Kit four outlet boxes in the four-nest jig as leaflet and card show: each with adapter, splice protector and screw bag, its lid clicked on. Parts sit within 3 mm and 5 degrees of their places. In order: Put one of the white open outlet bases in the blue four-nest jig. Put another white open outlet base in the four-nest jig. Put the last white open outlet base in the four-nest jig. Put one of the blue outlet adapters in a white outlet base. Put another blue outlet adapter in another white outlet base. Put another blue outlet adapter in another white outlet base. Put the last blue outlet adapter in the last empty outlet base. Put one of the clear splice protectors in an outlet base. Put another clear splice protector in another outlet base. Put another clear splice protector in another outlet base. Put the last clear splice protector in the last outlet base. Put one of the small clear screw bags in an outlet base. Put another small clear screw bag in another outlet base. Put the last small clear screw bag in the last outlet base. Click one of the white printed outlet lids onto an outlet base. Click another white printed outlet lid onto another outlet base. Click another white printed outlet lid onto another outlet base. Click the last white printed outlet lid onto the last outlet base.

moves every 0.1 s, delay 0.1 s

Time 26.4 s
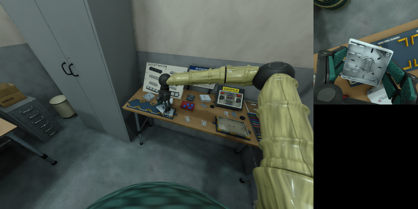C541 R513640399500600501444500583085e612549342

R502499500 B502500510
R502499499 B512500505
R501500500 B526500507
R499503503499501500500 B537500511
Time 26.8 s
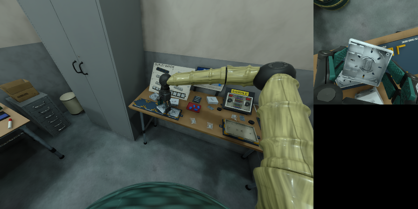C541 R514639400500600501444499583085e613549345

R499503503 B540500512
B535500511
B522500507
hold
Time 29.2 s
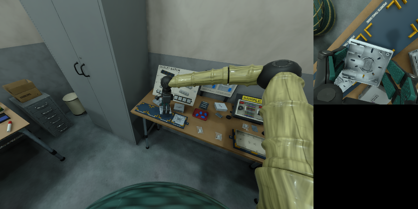C541 R517642397501600500502500600085e615546340

R503505497500517500500
R503506497500518500500
R502508497500518500500
R502510497500516500500e503505500
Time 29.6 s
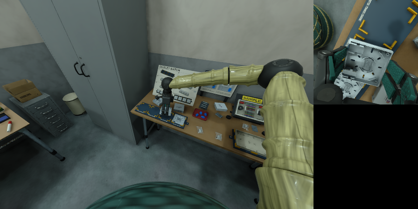C541 R518645396500600500529500596085e615546339

R502512497500512500500
R501513498500508500500
R500508499500504500500
hold
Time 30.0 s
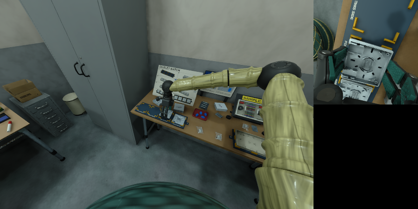C541 R518650395500600500543500590085e615548340

hold
R500500500
R500501500
R501505500500501500500
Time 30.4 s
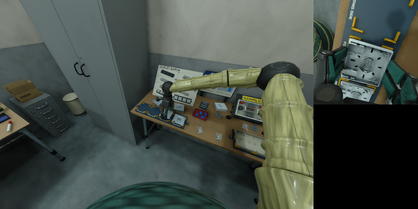C541 R519651395500600500544500590085e615548340

R502509499
R501510499500501500500
R500508500
R500504500
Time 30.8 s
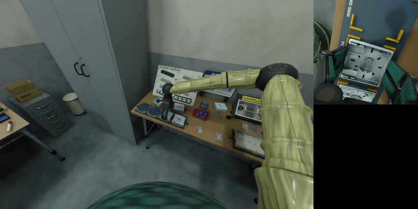C541 R519654394500600500545500589085e615550340

hold
hold
R500502500499500500511
hold
hold
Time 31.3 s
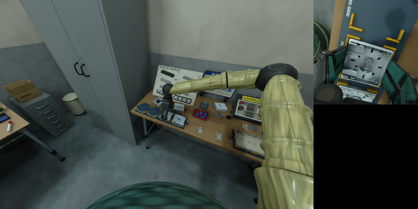C541 R519655394500600500545500589094e615550341

R500499500500500500500
hold
hold
hold
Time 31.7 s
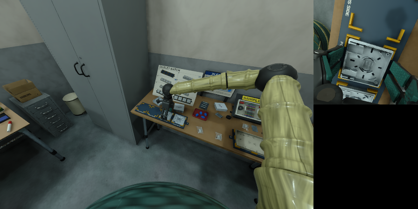C541 R519655394500600500545500589096e615550340

R499490500
R498479503500501500500
R495472515500503500500
R491474527500505500500
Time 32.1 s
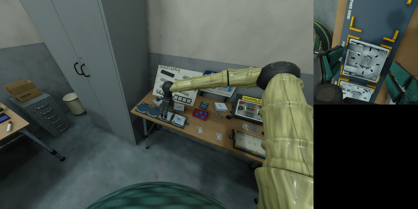C541 R518648397500600500547500588096e615547340

R487481538500507500500
R485488544500509500500
R485495547500510500500
R485499548501510500500
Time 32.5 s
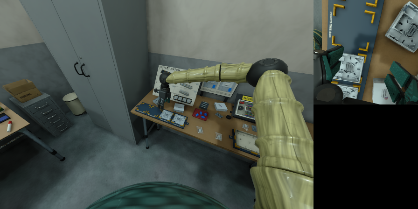C541 R513642415500600499557501582096e603547345

R485502547501509500500
R485503544501508500500
R486508540501508500500
R488512536502507500500
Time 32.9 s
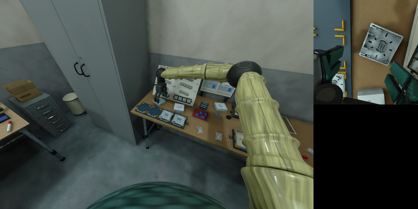C541 R507643434499600499567501574096e588553352

R493516525502505499500
R496517514501503499500
R498512505
hold
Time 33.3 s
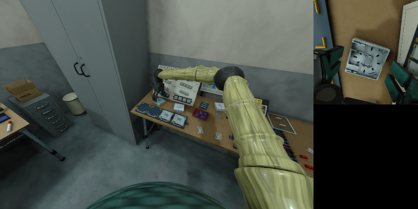C541 R504649441500600499571500570096e581559355

hold
R500499500
R500501500
R501506500501501501500
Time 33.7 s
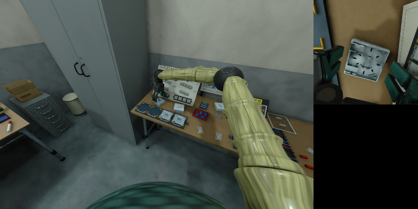C541 R504649441500600500571500570096e581559355

R502510499
R502510499
R501508499
R500505499
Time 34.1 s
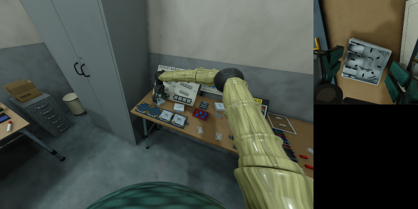C541 R505653441499600500572500570096e582560355

hold
hold
R499499500500500500482
hold
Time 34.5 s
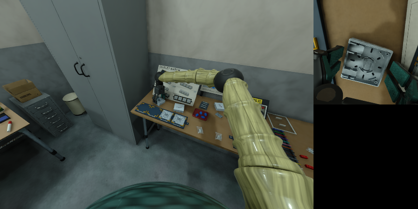C541 R505654441499600500572500570094e582561355

hold
hold
hold
hold
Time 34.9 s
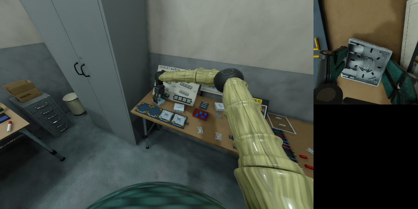C541 R505653441499600500572500570083e582561355

hold
R499490498
R498478493501498500490
R494472478500494500500
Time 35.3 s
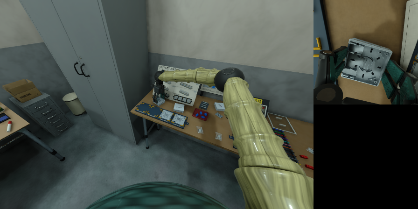C541 R505649440499600501571500571083e583558354

R489476461500489500500
R485486451499486500500
R485495449499486500500
R485504450499486500500
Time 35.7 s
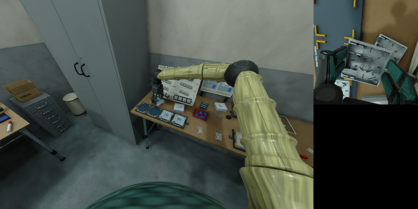C541 R499643421499600501557499582083e590549351

R487510455499488500500
R491517468498492500500
R494520482499495500500
R497514493
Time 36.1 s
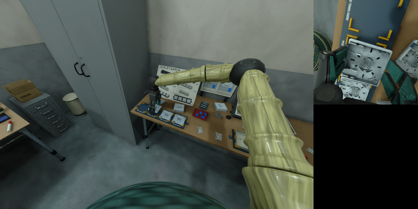C541 R495649407499600500546500589083e593549350

hold
hold
hold
hold
R500505500
